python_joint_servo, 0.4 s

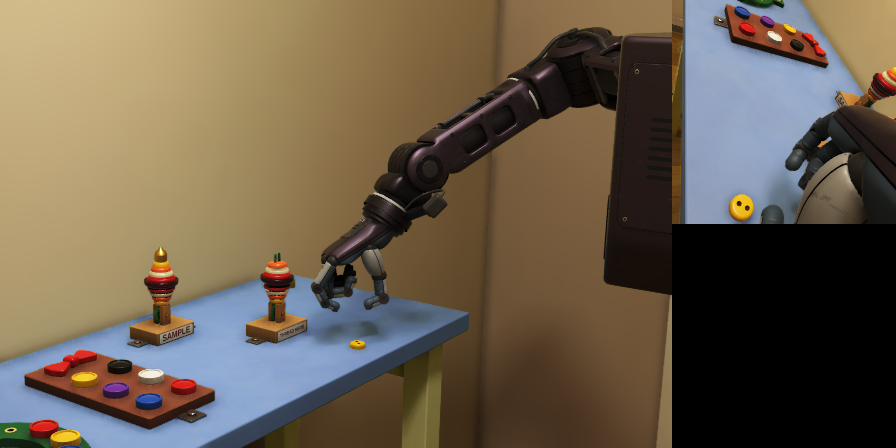R joints 97 46 -124 105 95 -23 6, 479 -90 42, -14 12 -98, 66 75 0, 19, tips 14 17 91, 14 61 91, 5 37 62, -8 33 54, -18 33 48. Torso joints 526. Camera -170 938 424, 54 -82 -22, -83 -55 2
arm.servo_j([1.701, 0.808, -2.158, 1.830, 1.664, -0.406, 0.109])
arm.gripper.move(0.019)
arm.move_thumb(0.014, 0.017, 0.091)
arm.move_index(0.014, 0.061, 0.091)
arm.move_middle(0.005, 0.037, 0.062)
arm.move_ring(-0.008, 0.033, 0.054)
arm.move_little(-0.018, 0.033, 0.048)
torso.move(0.526)

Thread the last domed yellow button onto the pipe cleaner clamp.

arm.servo_j([1.633, 0.822, -2.170, 1.856, 1.490, -0.358, 0.236])
arm.move_index(0.014, 0.060, 0.091)
arm.move_middle(0.005, 0.037, 0.063)
arm.move_ring(-0.008, 0.034, 0.056)
arm.move_little(-0.017, 0.032, 0.049)
